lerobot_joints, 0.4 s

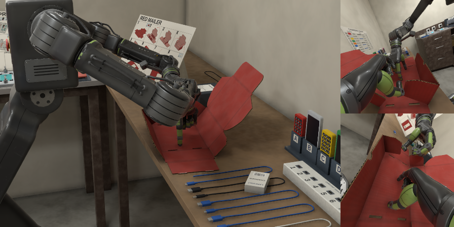R joints 57 33 -85 98 65 -43 -6, 426 -13 817, 0 1 -100, 33 94 1, 49, tips 15 2 124, 15 88 126, 6 44 73, -10 40 64, -21 39 58. L joints 53 44 -76 76 -32 61 96, 427 94 880, -27 -58 -77, -15 82 -55, 24, tips 16 -20 107, 16 -74 108, 6 -44 74, -10 -40 65, -21 -39 59. Torso joints 457. Base. Camera -49 -1480 1471, 27 90 -35, 96 -29 -1
{"right_j1.pos": 57.3, "right_j2.pos": 33.1, "right_j3.pos": -85.3, "right_j4.pos": 98.1, "right_j5.pos": 65.2, "right_j6.pos": -43.4, "right_j7.pos": -6.2, "right_grip.pos": 51, "right_thumb_x.pos": 15.0, "right_thumb_y.pos": 1.8, "right_thumb_z.pos": 124.5, "right_index_x.pos": 14.9, "right_index_y.pos": 87.9, "right_index_z.pos": 126.2, "right_middle_x.pos": 6.5, "right_middle_y.pos": 43.9, "right_middle_z.pos": 73.1, "right_ring_x.pos": -9.8, "right_ring_y.pos": 40.2, "right_ring_z.pos": 64.3, "right_little_x.pos": -21.4, "right_little_y.pos": 39.1, "right_little_z.pos": 57.9, "left_j1.pos": 52.6, "left_j2.pos": 43.6, "left_j3.pos": -76.4, "left_j4.pos": 75.6, "left_j5.pos": -32.0, "left_j6.pos": 61.2, "left_j7.pos": 95.9, "left_grip.pos": 25, "left_thumb_x.pos": 15.9, "left_thumb_y.pos": -19.6, "left_thumb_z.pos": 106.5, "left_index_x.pos": 16.4, "left_index_y.pos": -74.1, "left_index_z.pos": 107.7, "left_middle_x.pos": 6.1, "left_middle_y.pos": -43.6, "left_middle_z.pos": 74.3, "left_ring_x.pos": -10.0, "left_ring_y.pos": -39.9, "left_ring_z.pos": 65.4, "left_little_x.pos": -21.4, "left_little_y.pos": -39.4, "left_little_z.pos": 59.0, "t1.pos": 456.5, "forward.pos": 0.0, "left.pos": 0.0, "turn_left.pos": 0.0}

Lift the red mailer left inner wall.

{"right_j1.pos": 56.3, "right_j2.pos": 32.9, "right_j3.pos": -86.0, "right_j4.pos": 96.8, "right_j5.pos": 64.8, "right_j6.pos": -42.6, "right_j7.pos": -6.9, "right_grip.pos": 56, "right_thumb_x.pos": 15.0, "right_thumb_y.pos": -0.3, "right_thumb_z.pos": 124.4, "right_index_x.pos": 14.9, "right_index_y.pos": 93.8, "right_index_z.pos": 125.7, "right_middle_x.pos": 6.5, "right_middle_y.pos": 43.9, "right_middle_z.pos": 72.3, "right_ring_x.pos": -9.9, "right_ring_y.pos": 40.1, "right_ring_z.pos": 63.7, "right_little_x.pos": -20.5, "right_little_y.pos": 39.2, "right_little_z.pos": 57.2, "left_j1.pos": 56.3, "left_j2.pos": 43.0, "left_j3.pos": -76.3, "left_j4.pos": 68.9, "left_j5.pos": -32.1, "left_j6.pos": 67.8, "left_j7.pos": 96.6, "left_grip.pos": 34, "left_thumb_x.pos": 15.7, "left_thumb_y.pos": -15.6, "left_thumb_z.pos": 107.8, "left_index_x.pos": 15.5, "left_index_y.pos": -79.2, "left_index_z.pos": 108.5, "left_middle_x.pos": 6.1, "left_middle_y.pos": -43.6, "left_middle_z.pos": 74.6, "left_ring_x.pos": -10.0, "left_ring_y.pos": -40.0, "left_ring_z.pos": 66.1, "left_little_x.pos": -21.2, "left_little_y.pos": -39.4, "left_little_z.pos": 59.0, "t1.pos": 456.1, "forward.pos": 0.0, "left.pos": 0.0, "turn_left.pos": 0.0}
